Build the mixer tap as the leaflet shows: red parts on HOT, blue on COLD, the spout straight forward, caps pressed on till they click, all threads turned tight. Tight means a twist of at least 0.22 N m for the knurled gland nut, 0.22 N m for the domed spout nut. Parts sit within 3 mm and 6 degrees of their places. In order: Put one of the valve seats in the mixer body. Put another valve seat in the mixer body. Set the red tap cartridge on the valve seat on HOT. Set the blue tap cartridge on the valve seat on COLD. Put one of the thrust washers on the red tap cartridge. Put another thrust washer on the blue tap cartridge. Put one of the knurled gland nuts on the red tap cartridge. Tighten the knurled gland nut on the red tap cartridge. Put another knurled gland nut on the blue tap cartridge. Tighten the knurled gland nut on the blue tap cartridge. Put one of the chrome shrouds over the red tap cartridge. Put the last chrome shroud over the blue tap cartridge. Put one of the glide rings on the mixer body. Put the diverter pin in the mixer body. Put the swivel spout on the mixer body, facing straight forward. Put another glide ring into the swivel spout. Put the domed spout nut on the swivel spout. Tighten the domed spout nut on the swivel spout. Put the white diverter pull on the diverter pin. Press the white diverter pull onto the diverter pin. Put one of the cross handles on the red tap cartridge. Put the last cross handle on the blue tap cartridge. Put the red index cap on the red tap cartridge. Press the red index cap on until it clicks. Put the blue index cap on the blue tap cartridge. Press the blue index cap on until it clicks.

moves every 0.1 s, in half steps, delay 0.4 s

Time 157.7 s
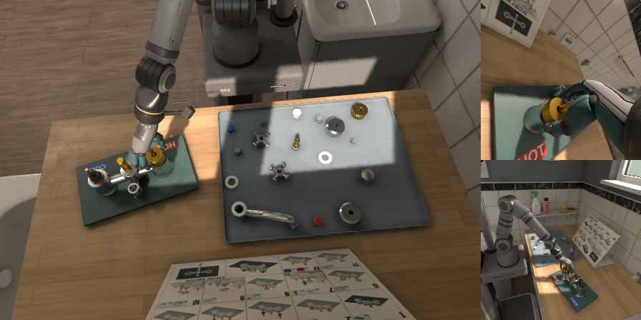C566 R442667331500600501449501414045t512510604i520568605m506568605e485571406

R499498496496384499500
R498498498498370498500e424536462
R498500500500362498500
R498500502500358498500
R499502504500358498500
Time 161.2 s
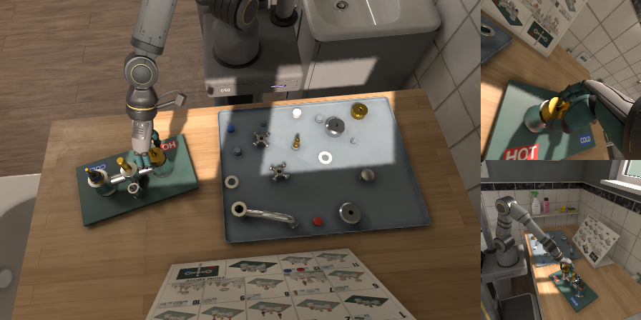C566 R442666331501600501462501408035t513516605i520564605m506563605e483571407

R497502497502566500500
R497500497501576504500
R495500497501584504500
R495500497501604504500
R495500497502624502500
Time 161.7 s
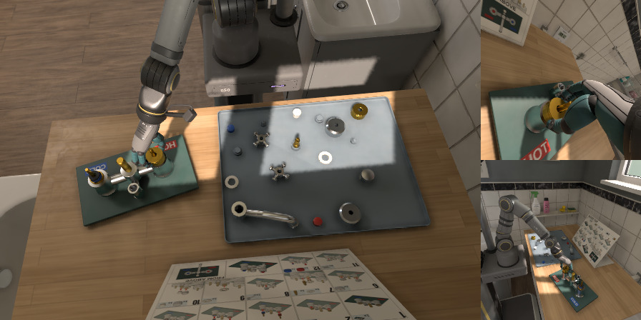C566 R442667331502600500427502432034t511516604i520564605m505562605e494572402

R495500497503636503500e557580402
R497500497502640502500t504518496i499496499m501496499
R497500497502642500500
R497500497502642500500t505513498i499497500m500497499
R495500497502642498500t502504500i500499500m500499500
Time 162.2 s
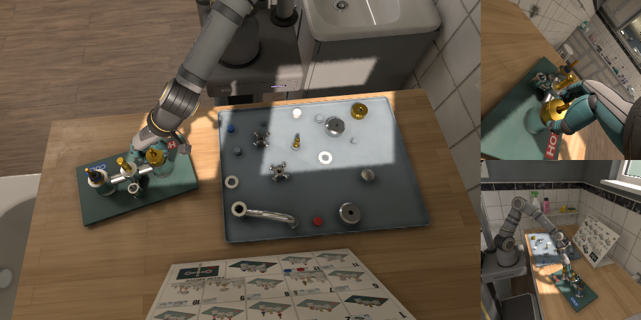C566 R442666331501600499400501508035t510515604i520562605m505561605e512583385

R494500499502630498500t501499500i501500500m499500500
R496502499502588498500t501498500i500501500m500500499
R500502500502532498500t501498500i500502500m500501500
R502500500502460498500t500497500i500503500m500501500
R502500500500404498500t500496500i500504500m500503500
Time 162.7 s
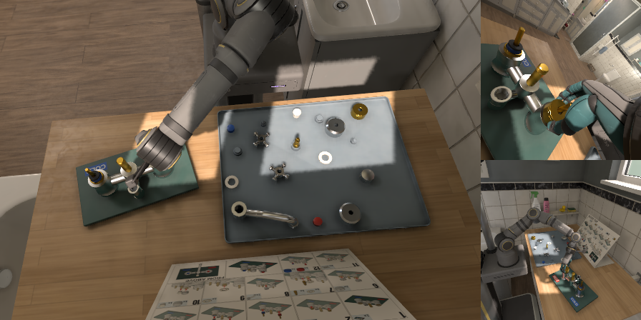C566 R442666330499600499460501592037t509514604i520563605m505564606e505601366

R500498500500370498500
R500498502502360500500t501498500
R500498502502358500500t502500500
R502500502502358500500t502501500
R502502500500358500500
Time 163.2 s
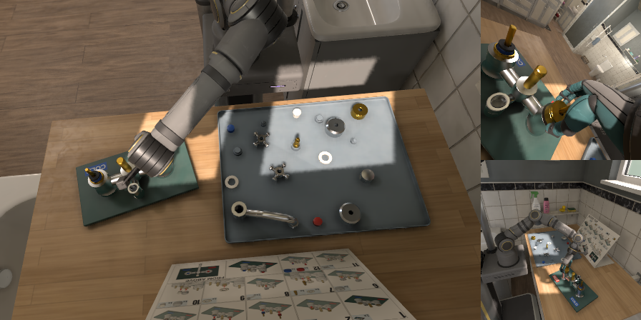C566 R442667330500600499444501583044t510510604i520566605m505566605e506601367

R502502500500362500500t501501500
R500502500500380500500
R500502500500402500500
R500502500500416500500
R500498500498426500500
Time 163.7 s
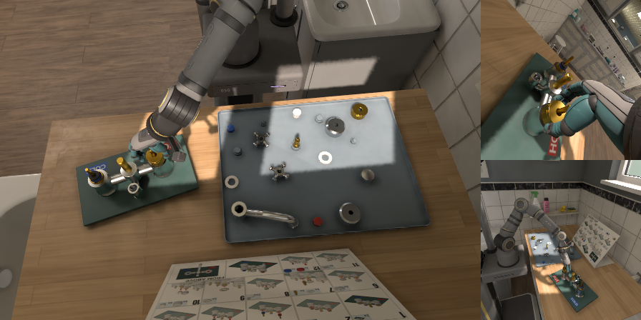C566 R442667330501600500401501489046t512509604i520567605m505568605e511582386

R498496500498438500500
R498494500498446502500
R498496500500452500500e460496524
R500496500500452500500
R500498498500452500500
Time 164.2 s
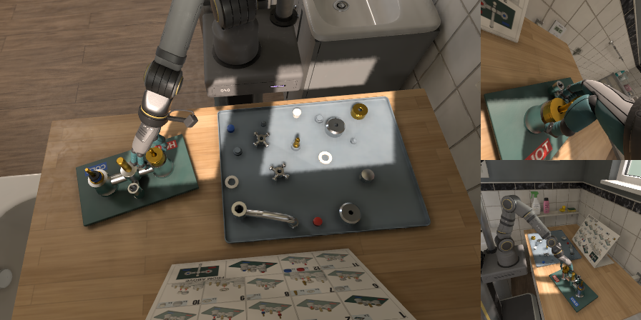C566 R442667330501600501436501423045t512510604i520567605m505568605e490572403

R500498498498440500500
R500498498498420498500
R499496496498398498500
R499498496498380500500
R498500498498368500500
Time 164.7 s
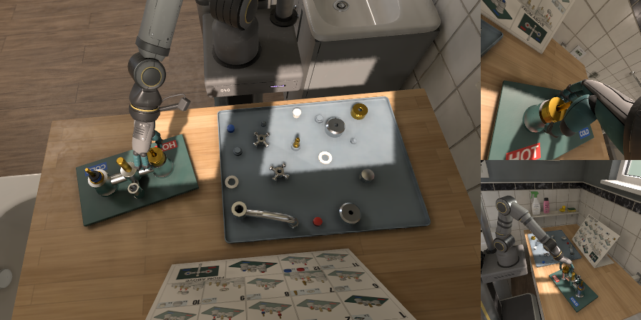C566 R442667331500600501469501405045t512510604i520567605m505568605e482571407

R498500500500362498500
R497502503500358498500
R497502503502358500500
R497504503502358500500t501503500i500497500m501497500
R500502502502360500500t501505500i500495500m501495500
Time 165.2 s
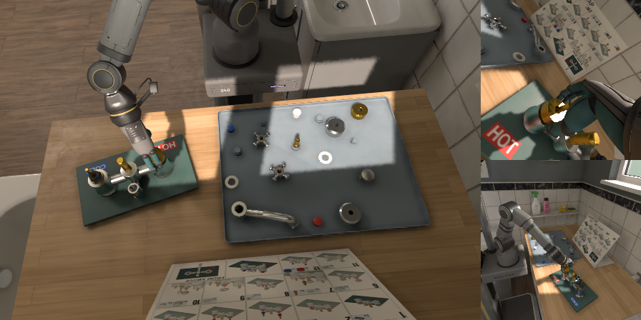C566 R442666330500600500556500417045t512510604i520567605m505568605e468578400

R498504502502368500500t500505500
R498502502502410500500t500505500i500501500m500501500
R498502502504454501500t500504500i500501500m500501500
Rt500504500
Rt500504500
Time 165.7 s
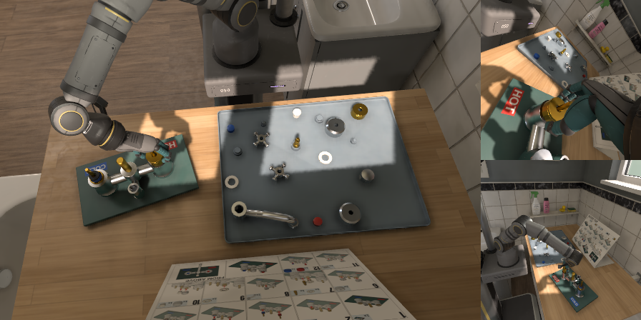C566 R442666330500600499600500501040t513513604i520566605m506565605e457590389

Rt500502500i500498500m500498500
R498500500500508500500t501508499i500495500m500494499
R500500500500546500500t501514497i499492499m500491498
R500500502500590502500t501515497i499491499
R500500502500622502500t502516496i499490498m500490497
